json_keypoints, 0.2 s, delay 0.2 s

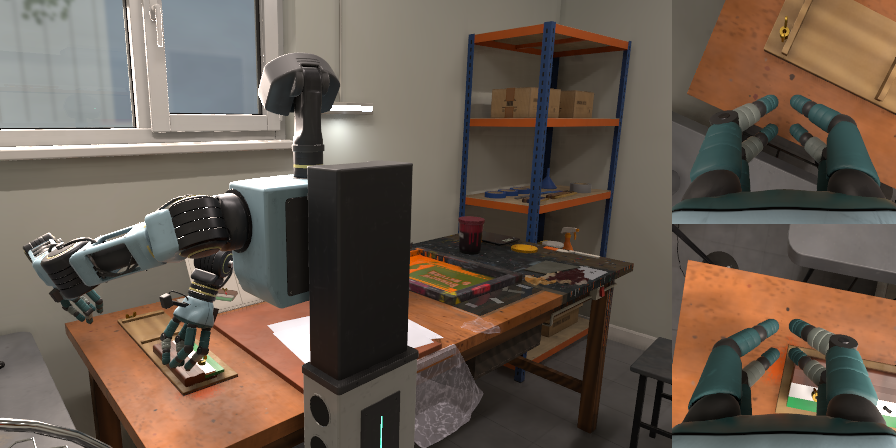R 182 248 90, -7 46 -88, 99 17 1, 9, tips 19 -13 131, 19 13 131, -19 13 131, -19 -13 131. L 619 307 74, 17 -42 -89, -92 -39 0, 11, tips 19 14 131, 19 -14 131, -19 -14 131, -19 15 131. Base. Camera -732 604 574, 74 -64 -21, -65 -76 0
{"right": {"points": [191.1, 192.9, 195.7, 167.8, 245.8, 89.6, 196.8, 250.8, 89.7], "thumb": [18.9, -12.7, 131.0], "index": [18.6, 12.9, 131.0], "middle": [-18.6, 12.9, 131.3], "ring": [-18.6, -13.0, 131.3]}, "left": {"points": [598.4, 357.9, 181.2, 604.7, 301.4, 74.4, 633.6, 313.5, 74.3], "thumb": [18.9, 13.9, 131.2], "index": [18.6, -13.6, 131.3], "middle": [-18.6, -14.4, 130.8], "ring": [-18.6, 14.6, 131.1]}, "base": [0.0, 0.0, 0.000]}

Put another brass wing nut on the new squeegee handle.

{"right": {"points": [191.0, 193.3, 195.6, 167.7, 246.3, 89.5, 196.6, 251.2, 89.6], "thumb": [19.1, -12.7, 131.0], "index": [18.6, 12.4, 131.0], "middle": [-18.6, 12.5, 131.3], "ring": [-18.6, -13.2, 131.7]}, "left": {"points": [598.2, 358.4, 181.1, 604.4, 301.7, 74.3, 633.5, 314.0, 74.2], "thumb": [18.9, 14.1, 131.2], "index": [18.6, -13.7, 131.3], "middle": [-18.6, -15.0, 131.0], "ring": [-18.6, 14.8, 131.1]}, "base": [-0.1, -5.0, -0.085]}
